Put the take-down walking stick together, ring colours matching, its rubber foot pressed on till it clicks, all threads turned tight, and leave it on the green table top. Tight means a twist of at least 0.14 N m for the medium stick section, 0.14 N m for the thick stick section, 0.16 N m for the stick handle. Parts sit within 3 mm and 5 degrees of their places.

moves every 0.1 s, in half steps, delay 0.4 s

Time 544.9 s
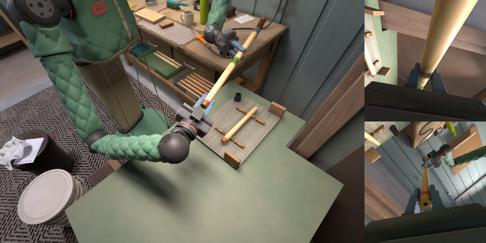C553 R508615362553501585425454547023e376673361 L549617422549500413501400501026e547555576

R496496498558500593500
R496498500558500595500
R496496500558500593500
R496498500558500593500
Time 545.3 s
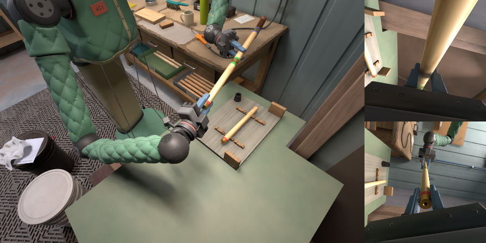C553 R508615362553501585475405517023e371669353 L549617422549500413501400500026e547554576

R496498500558500593500
R496498500558500593500
R498496500556500593500
R498496500556500593500
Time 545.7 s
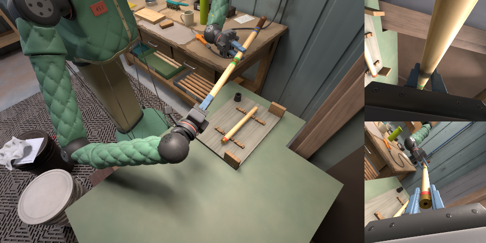C553 R508615362553501585541412476023e365663344 L549617422549500413501400500026e547554576

R496498500556500593500
R496498500556500593500
R496498500556500593500
R496498502556500593500
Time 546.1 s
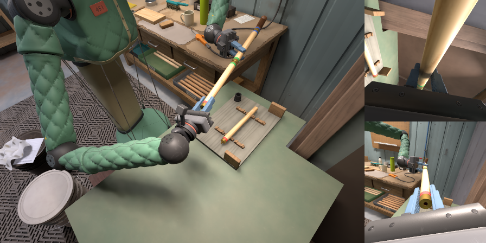C553 R508615362553501585582472450023e360654334 L549617422549500413500400500026e547554577

R498498502556500591500
R498496502552500587500
R496496500531498555500
R496496500510498522500
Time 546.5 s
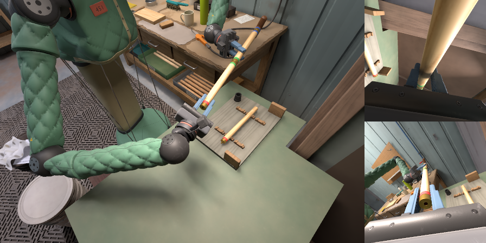C553 R508615361553500585574550454023e355644325 L548617421548500413500400500026e547554577

hold
hold
R496498502498498498513
hold
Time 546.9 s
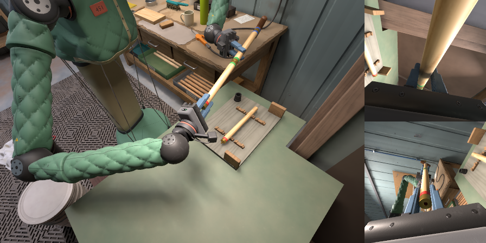C553 R508615361553501585532593479023e353634318 L548617421548500412501400500026e547554577

hold
R498498502500500500500
R498498502496500494500
R498496502475500461500
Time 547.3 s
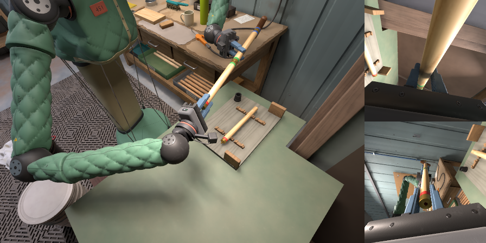C553 R507615361553501585530593480025e353634318 L548617421548500412501400500026e547554577

R500496502452498425500e523544532
R498498504442498407500
R498496502440498401500
R498498502440498399500
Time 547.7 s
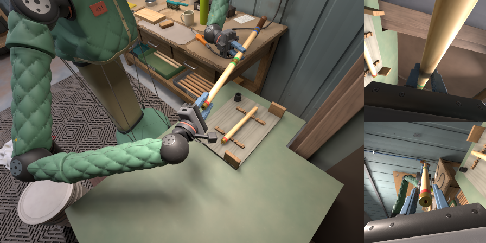C553 R507615361553501585535591477036e353634318 L549617421549500413501400500026e547554577

R498496502440498401500
R498496502440498401500
R498498502442498403500
R500498502440500401500
